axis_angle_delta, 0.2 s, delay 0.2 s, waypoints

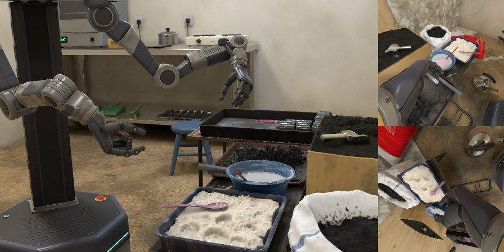R 577 167 243, 34 94 -9, -1 -10 -100, 13, tips 15 27 124, 16 66 125, 6 44 74, -10 40 66, -22 39 60. L 294 587 266, 3 -58 -82, -97 -20 11, 56, tips 15 -11 124, 24 -83 125, 6 -82 125, -10 -40 66, -21 -39 60. Camera 1610 -148 538, -89 39 -24, 41 91 -3

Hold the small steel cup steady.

right position: 0.0 0.0 -3.8; index: 0.0 0.0 0.0; middle: 0.0 0.0 -0.1; ring: 0.0 0.0 0.0; little: 0.1 0.0 0.0
left position: 0.0 0.0 -3.8; rotation: 0.75 -0.61 0.26 0.4; gripper: 5.7; thumb: 0.0 0.0 0.0; index: 0.0 -0.1 0.0; ring: 0.0 0.0 0.0; little: 0.0 0.0 -0.1
